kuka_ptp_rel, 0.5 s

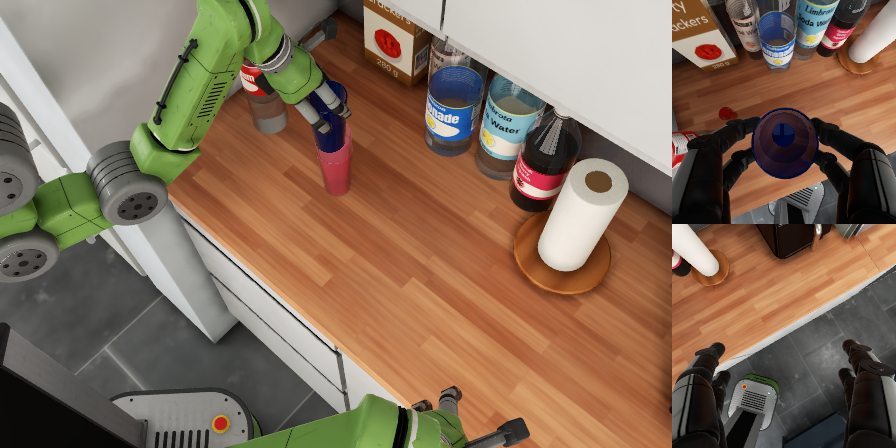R joints 0 26 85 22 66 -147 137, 636 -166 347, 36 11 -93, 28 -96 0, 126, tips 18 -74 147, 18 74 147, -18 74 147, -18 -74 147. L joints 26 -13 92 63 72 -159 160, 497 391 283, 39 16 -91, 41 -91 2, 50, tips 19 34 146, 18 -32 146, -18 -32 146, -18 33 146. Torso joints 800. Camera 537 -281 1096, -3 49 -87, 100 -3 -6

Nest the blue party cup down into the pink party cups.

R: PTP_REL {A1 0.00, A2 0.39, A3 0.13, A4 -0.41, A5 0.19, A6 -0.23, A7 0.20}
L: PTP_REL {A1 3.24, A2 0.20, A3 -4.31, A4 0.35, A5 -7.42, A6 9.85, A7 -11.02}
L: GRIP(35.9)
SET_torso({t1 -2.2})
